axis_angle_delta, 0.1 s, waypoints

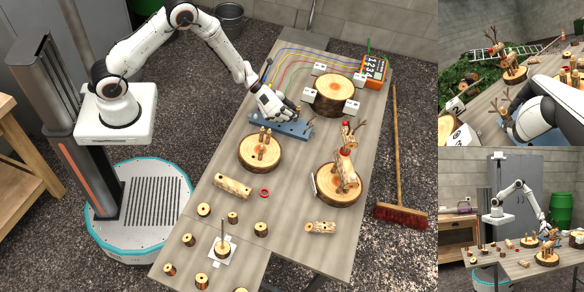R 791 69 925, 82 8 -57, 10 -100 0, 2, tips 22 48 176, 23 82 177, 9 62 99, -14 57 88, -30 56 79. Base. Camera 450 -933 2026, 0 60 -80, 100 -1 0

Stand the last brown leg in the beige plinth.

position: -1.3 -0.2 3.9; rotation: 0.17 0.70 -0.69 0.7; gripper: 0.0; thumb: 0.1 1.7 -0.5; index: 0.2 -1.4 -0.5; middle: 0.0 0.0 -0.6; ring: -0.1 0.1 -0.5; little: 0.0 0.1 -0.4
base: 0.0 0.0 0.0
